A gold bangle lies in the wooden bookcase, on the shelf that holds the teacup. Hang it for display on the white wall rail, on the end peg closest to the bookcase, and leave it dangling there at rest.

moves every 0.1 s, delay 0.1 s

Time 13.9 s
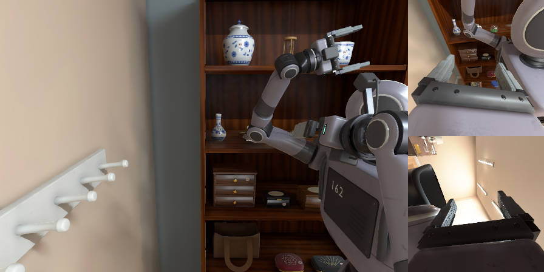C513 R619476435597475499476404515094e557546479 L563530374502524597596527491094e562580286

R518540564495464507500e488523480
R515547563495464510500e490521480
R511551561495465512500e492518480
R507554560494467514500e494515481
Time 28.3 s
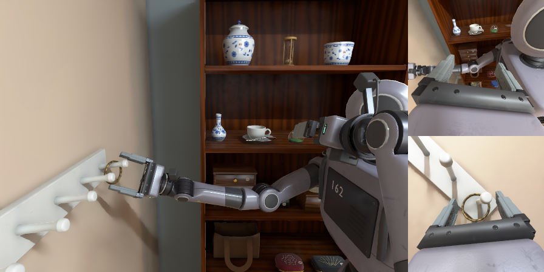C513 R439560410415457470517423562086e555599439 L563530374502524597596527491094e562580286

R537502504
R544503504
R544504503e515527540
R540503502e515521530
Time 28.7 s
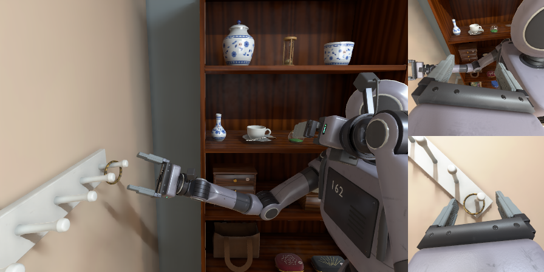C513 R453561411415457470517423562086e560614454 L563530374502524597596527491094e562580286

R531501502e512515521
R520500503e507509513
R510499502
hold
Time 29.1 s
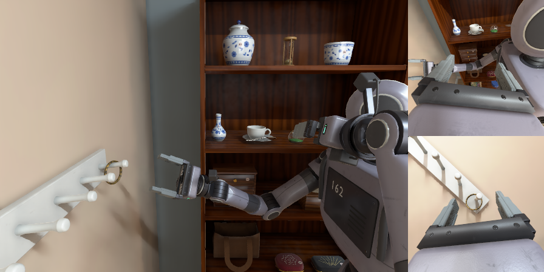C513 R467562412415457470517423562086e565621463 L563530374502524597596527491094e562580286

hold
R499500501
hold
hold
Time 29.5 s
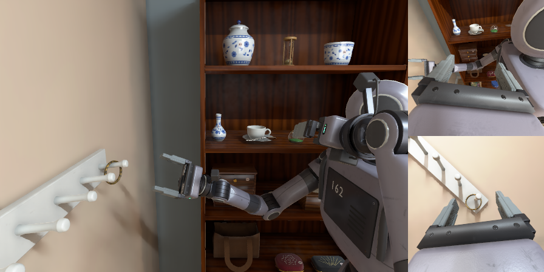C513 R468562412415457470517423562086e566621464 L563530374502524597596527491094e562580286

hold
hold
hold
hold
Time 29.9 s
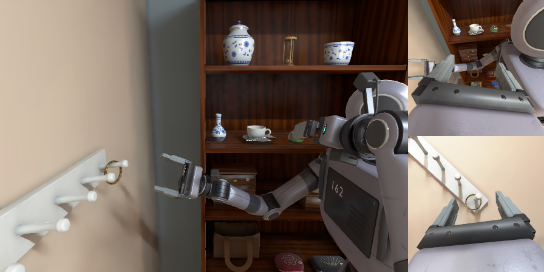C513 R467562412415457470517423561086e566621464 L563530374502524597596527491094e562580286

hold
hold
hold
hold
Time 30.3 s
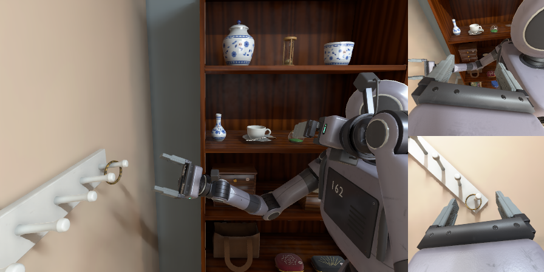C513 R467562412415457470517423561086e566621464 L563530374502524597596527491094e562580286

done
